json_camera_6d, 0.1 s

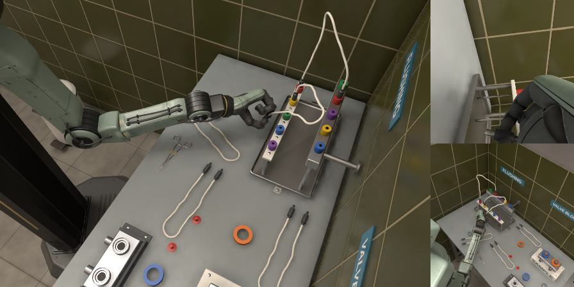R 178 -77 1052, 73 57 38, 54 -82 19, 0, tips 20 42 126, 25 68 130, 8 54 76, -14 51 68. Base. Camera 1770, 0 -55 -83
{"arm": {"position": [0.178, -0.077, 1.052], "rotation": [-0.421, -0.072, 0.904, 0.545, -0.817, 0.189], "gripper": 0.000, "thumb": [0.020, 0.042, 0.126], "index": [0.025, 0.068, 0.130], "middle": [0.008, 0.054, 0.076], "ring": [-0.014, 0.051, 0.068]}, "base": [0.000, 0.000, 0.000]}

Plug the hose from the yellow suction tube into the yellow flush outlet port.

{"arm": {"position": [0.183, -0.095, 1.008], "rotation": [-0.399, -0.050, 0.916, 0.553, -0.809, 0.197], "gripper": 0.000, "thumb": [0.027, 0.068, 0.111], "index": [0.031, 0.041, 0.111], "middle": [0.008, 0.054, 0.076], "ring": [-0.014, 0.051, 0.067]}, "base": [0.000, 0.000, -0.001]}
